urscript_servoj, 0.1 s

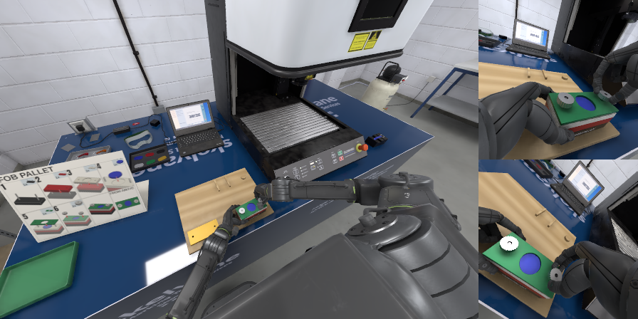R joints 18 67 -58 120 20 -55 67, 394 -272 87, -10 1 -99, 99 -1 -10, 20, tips 11 24 104, 20 55 105, 6 57 105, -8 36 47, -18 35 43. L joints 2 -1 -48 77 0 -15 70, 389 -182 40, 0 -84 -54, -100 0 0, 53, tips 13 -8 105, 20 -74 106, 5 -73 105, -8 -36 47, -19 -35 42. Torso joints 913. Base. Head -26 47. Camera 125 -37 723, 61 -30 -73, -44 -90 0
servoj([0.3091, 1.1710, -1.0073, 2.0953, 0.3475, -0.9563, 1.1653]) # right
rq_move(192) # right
set_thumb([0.011, 0.024, 0.104]) # right
set_index([0.020, 0.055, 0.105]) # right
set_middle([0.006, 0.057, 0.105]) # right
set_ring([-0.008, 0.036, 0.047]) # right
set_little([-0.018, 0.035, 0.043]) # right
servoj([0.0431, -0.0197, -0.8455, 1.3464, -0.0027, -0.2687, 1.2243]) # left
rq_move(87) # left
set_thumb([0.013, -0.008, 0.105]) # left
set_index([0.020, -0.074, 0.106]) # left
set_middle([0.005, -0.073, 0.105]) # left
set_ring([-0.008, -0.036, 0.047]) # left
set_little([-0.019, -0.035, 0.042]) # left
set_torso([0.913])
set_base([0.000, 0.000, 0.0000])
set_head([-0.4535, 0.8210])

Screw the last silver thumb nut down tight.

servoj([0.3180, 1.1956, -1.0158, 2.0910, 0.3734, -0.8931, 1.0760]) # right
rq_move(200) # right
set_thumb([0.012, 0.024, 0.103]) # right
set_index([0.020, 0.054, 0.105]) # right
set_middle([0.005, 0.057, 0.104]) # right
set_ring([-0.008, 0.035, 0.047]) # right
servoj([0.0451, -0.0158, -0.8509, 1.3497, 0.0003, -0.2704, 1.2233]) # left
rq_move(134) # left
set_thumb([0.012, -0.021, 0.103]) # left
set_index([0.019, -0.065, 0.105]) # left
set_middle([0.006, -0.064, 0.104]) # left
set_ring([-0.008, -0.037, 0.047]) # left
set_base([0.000, 0.000, -0.0006])
